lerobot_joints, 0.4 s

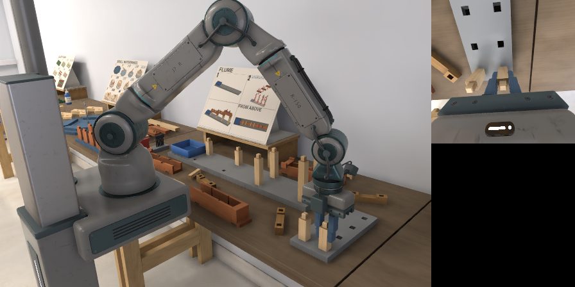R joints 51 45 -9 102 11 34 -66, 338 -437 56, 0 0 -100, 0 -100 0, 21. Torso joints 576. Base. Camera -329 -837 548, 61 73 -32, 75 -66 -5
{"j1.pos": 51.0, "j2.pos": 44.9, "j3.pos": -8.7, "j4.pos": 102.1, "j5.pos": 11.2, "j6.pos": 33.7, "j7.pos": -66.3, "grip.pos": 19, "t1.pos": 576.3, "forward.pos": 0.0, "left.pos": 0.0, "turn_left.pos": 0.0}

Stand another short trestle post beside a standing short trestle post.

{"j1.pos": 49.7, "j2.pos": 40.6, "j3.pos": -9.9, "j4.pos": 102.9, "j5.pos": 10.7, "j6.pos": 37.3, "j7.pos": -65.6, "grip.pos": 9, "t1.pos": 576.3, "forward.pos": 0.2, "left.pos": 0.0, "turn_left.pos": 0.0}
